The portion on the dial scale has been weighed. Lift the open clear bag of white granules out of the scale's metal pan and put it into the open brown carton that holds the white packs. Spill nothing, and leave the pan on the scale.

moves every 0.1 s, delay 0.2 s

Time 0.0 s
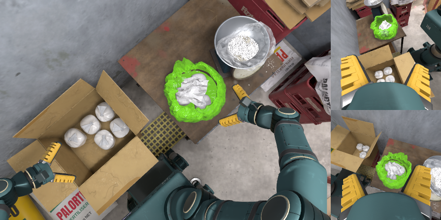C584 R553696275434567534537489592087e555600211 L417696227566562542530530409087e410614145

hold
R501500502 L504500502499499500500
R503500505 L509501505498497499497
R506501510501501499500 L518502509496495498500
R509501515501502499497 L528503514494493497500
R513501520501502498500 L536503519491490497500
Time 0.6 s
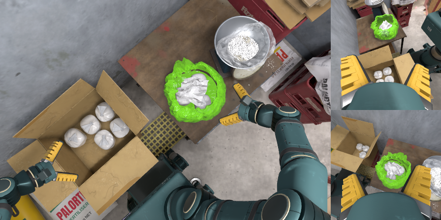C584 R554696276434567534537489592087e556600211 L419697229565563543533527410086e410614146

R515501523501502498500 L542504522490488496495
R516501525502503498500 L546504524489486495500
R516500526502503498500 L548504524489485495497
R516500525501502498500 L546504523489486495500
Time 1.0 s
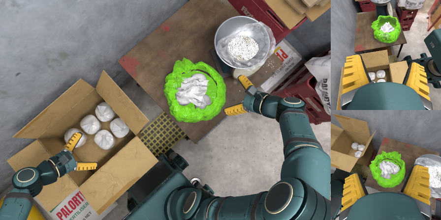C584 R559696285437568538540487591084e558602216 L436698237562565544548513413080e414613151

R516501524501502498496 L545504523490485494497
R515501524502503498500 L543504523490485493500
R514501523502503498495 L543504522490485493497
R513501522502502498500 L540504521491485494500
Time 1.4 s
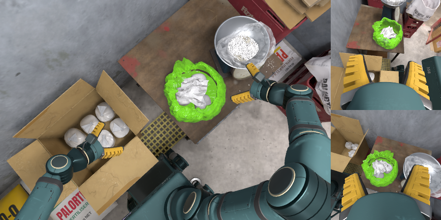C584 R566697296441569541542484589084e562606222 L455700248558567547566495425075e421612160

R514500521502502498500 L539503520492485494497
R514501521501503498500 L539503520492485493500
R513501521501503499497 L539503520492485493496
R513501522502502499500 L539504520492485492500
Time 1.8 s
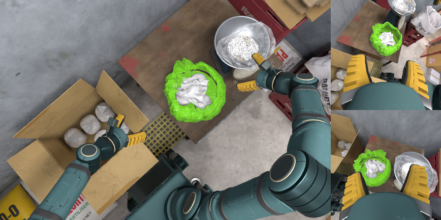C584 R572697306444570545545480587080e564610228 L473702257554568550579479443071e429612170

R513501521502502498500 L539503520493485492497
R513500520501502498500 L538503519493485492500
R513500520501502498500 L538503519493485492497
R513501521501503498500 L537503520493485492500
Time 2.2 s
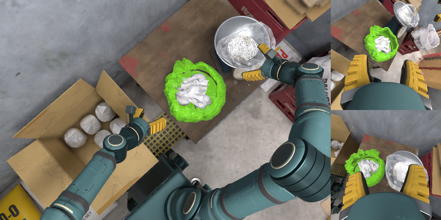C584 R579697316447570548547477585078e567615234 L492704267550568554587461469066e440616182

R513501521502503498496 L538503520494485491496
R513501521 L538503520494485491500
R513500522501502498495 L538503521494485490497e497531529
R514501522501503498500 L542502522495486490500e503532529
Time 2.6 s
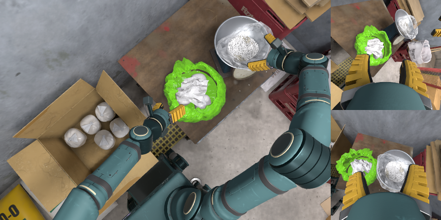C584 R584698324451571551550475583078e569618238 L507705274547567557586450490062e445620189

R515501522502503498500 L541503523495485489496e512531527
R514500523502502498500 L542503523496485489500e522527524
R515500524502502498497 L543503523496486489496
R515501524502503498500 L545503523497486488500
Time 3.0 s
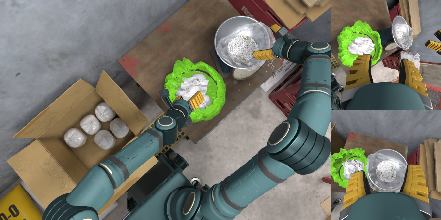C584 R590698333454571553551472581073e571624244 L524707283544566561577437513057e448633201

R515502524502503498500 L545504524497486488496
R515501524502502498500 L543504523497486488500
R515501524501502498496 L544503523497486488496
R516501524501503498500 L545504523497486488500
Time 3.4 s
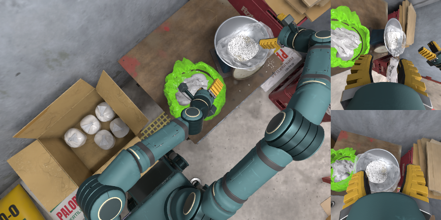C584 R597698345458571557553468578071e574634251 L545709295541562567558425533052e465647212

R515501524502503498500 L545503524497486488497
R514500521502502498500 L540503522498487489500
R512500519502502499500 L536502519498489491500
R510501515501502499500 L527502514499491493500
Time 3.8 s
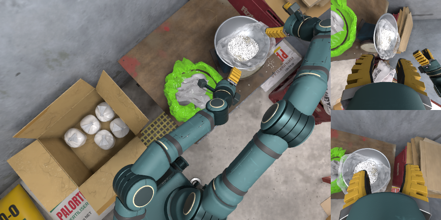C584 R602699354462571559555466576068e575642256 L562710303537559571538420546048e480657214

R506501510501501499500 L519501510500494495500
R503499505 L511499506500497497500
R501499502 L504499503
hold
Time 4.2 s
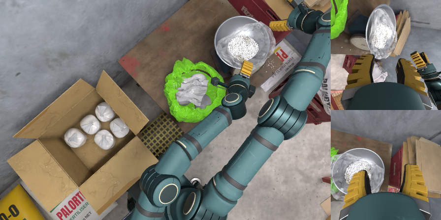C584 R606699360464571561556464575068e577652261 L572711309534558574524418552048e496670213

hold
hold
R500502500 L500502500
R500508500e501507499 L500508500e500507500
R500516500e501515499 L500517500e500515500
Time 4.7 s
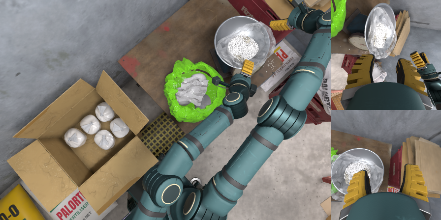C584 R606699360464571561556464575068e577653261 L573711309534557574524418552048e498671213

R500524500e501520499 L500524500e501521500
R500525500e501520500 L500524500e500521500
R500522500e500520500 L500521500e500521500
R500517500e500518500 L500517500e500518500
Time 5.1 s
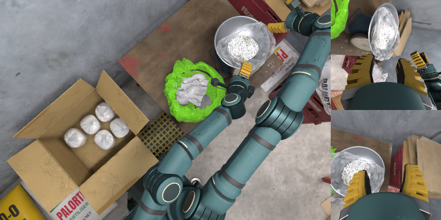C584 R606705360464571561556464575068e578658261 L573717309534557574524418552048e498677213

R500517500e500518499 L499517500e500518500
R500519500e500519500 L500519500e500519500
R500518500e500518500 L500518501e501518500
R500517500e500518500 L500517500e500518500
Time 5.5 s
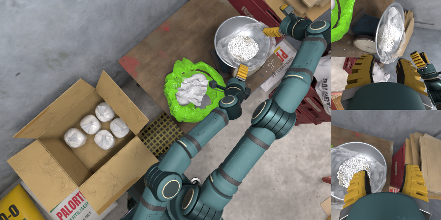C584 R606714360464571561556464575068e578666261 L573726309534557574524418552048e498685213

R500519500e500519500 L500518500e500519500
R500516500e499517500 L500516500e500517500
R500510500e499514499 L500510500e500513499
hold
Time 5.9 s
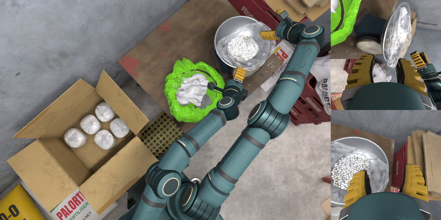C584 R606722360464571561556464575068e578675261 L573734309534557574524418552048e498693213

hold
hold
hold
hold
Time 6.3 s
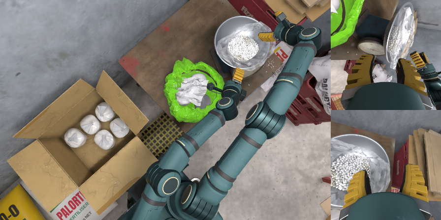C584 R606724360464571561556464575068e578678261 L573736309534557574524418552048e498697212

R499505503501501498500 L500502505505500498494
R499509505502502496500 L501502510510501495490
R498512507 L503503515514502493500
R498513507 L504503517515503493488e504520501
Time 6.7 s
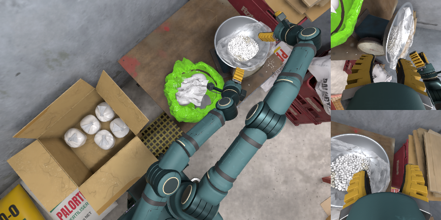C584 R606725361465571562556463574068e577678261 L573737310535555576523416550048e498697213

R497518509 L505504516514503493500e504529502
R495522510 L504504515512502493500e503538502
R494523510 L503502513510502495500
R495520510500500500484 L499503512508500497488
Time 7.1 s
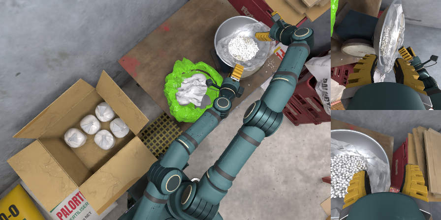C584 R605731364468571563556461573068e577682263 L574738316542535584516406531038e500704213

R496513505 L500501507505500498500
R496507499500500500460 L499503503502500499487
R495501494 L499501500
R493500490500500500460 L500502499500500500492
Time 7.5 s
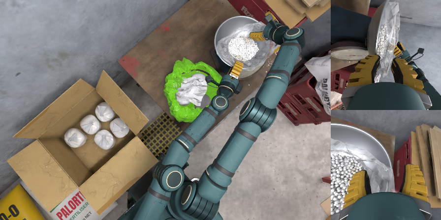C584 R603740367468571563556461573068e576689266 L575739321545523586511403520027e503716212

R492500489500500499490 L500502500500500500492
R492500490500500499491 L500502500500500500495e499504500
R494499494500500500491 L500501500500500500495e499506500
R498499498500500501490 Le498504499
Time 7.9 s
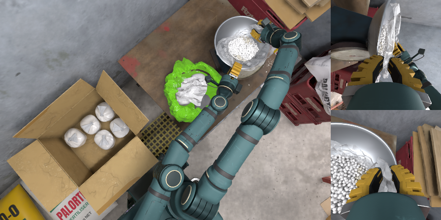C584 R600740363468571563555460573017e575679263 L575740321545522586511403520005e503717212

R500498500500500500490 L500499500
R500498500500500500490
R500498500500500500492
R501500500500500500492
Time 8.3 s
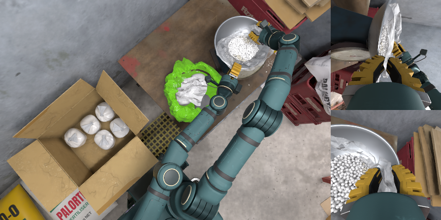C584 R599739362468571563556460573015e575677262 L575740321545522586511403520001e502718212

R501500500500500500492
hold
R499500500500500500494
hold
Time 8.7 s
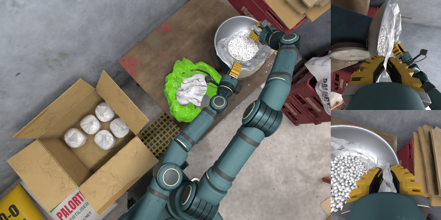C584 R599739362468571563556460573007e575678262 L575740321545522586511403520001e502718212

R500500500
hold
hold
hold
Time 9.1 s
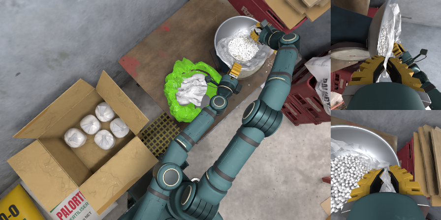C584 R599739362468571563556460573005e575677262 L575740321545522586511403520001e502718212

hold
hold
hold
hold
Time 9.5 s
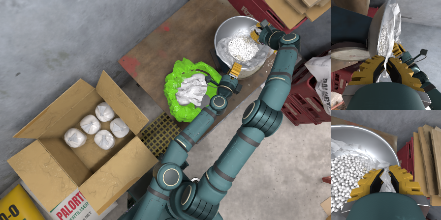C584 R599739362468571563556460573005e575677262 L575740321545522586511403520001e502718212

hold
hold
hold
hold
